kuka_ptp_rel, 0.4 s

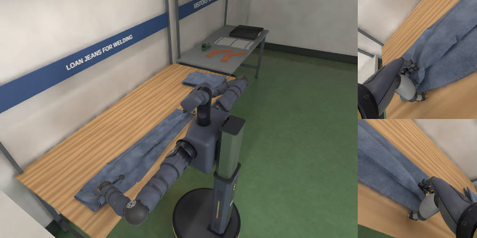R joints 42 104 -70 126 52 -32 47, 395 -432 32, 0 0 -100, 100 0 0, 70, tips 15 4 124, 21 89 125, 4 89 126, -12 90 122, -27 92 108. L joints 42 100 -66 114 81 -29 8, 427 458 31, 0 0 -100, -98 21 0, 71, tips 15 -4 124, 21 -90 125, 4 -90 125, -13 -90 122, -28 -90 109. Torso joints 622. Base. Camera -362 823 1184, 44 -64 -63, -84 -54 -4

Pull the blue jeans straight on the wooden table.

R: PTP_REL {A1 -0.05, A2 0.36, A3 -0.28, A4 0.26, A5 -0.33, A6 0.32, A7 0.29}
R: GRIP(70.0)
L: PTP_REL {A1 -0.11, A2 0.39, A3 -0.20, A4 0.41, A5 -0.16, A6 0.34, A7 0.22}
L: GRIP(70.8)
